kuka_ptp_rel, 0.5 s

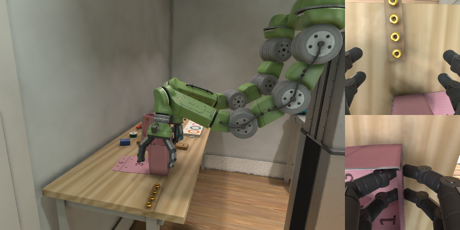R joints -21 14 38 56 52 -138 -107, 547 -16 108, 0 0 -100, -100 0 0, 0, tips 19 -10 144, 18 6 143, -18 7 143, -18 -9 144. L joints -8 16 24 70 34 -139 -132, 574 210 107, 6 31 -95, 99 -11 2, 104, tips 18 60 146, 18 -60 147, -18 -60 146, -18 60 147. Torso joints 780. Base. Camera 403 958 487, 14 -96 -25, -99 -15 2

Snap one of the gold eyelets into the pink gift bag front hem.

R: GRIP(0.0)
L: PTP_REL {A1 0.40, A2 -2.46, A3 -8.64, A4 3.06, A5 -27.81, A6 19.95, A7 -19.15}
L: GRIP(104.6)
